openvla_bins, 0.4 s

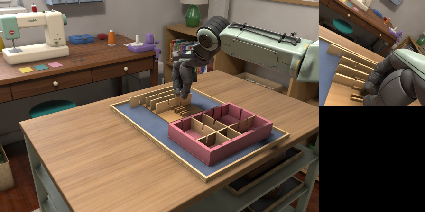R 76 -46 954, -4 86 51, -30 -49 82, 10, tips 19 42 148, 30 71 150, 8 71 150, -14 49 79. Base. Camera 1330, 2 -90 -44

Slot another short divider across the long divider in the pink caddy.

110 119 150 128 80 102 21 128 128 128 128 128 128 128 128 128 128 128 128 128 128 128
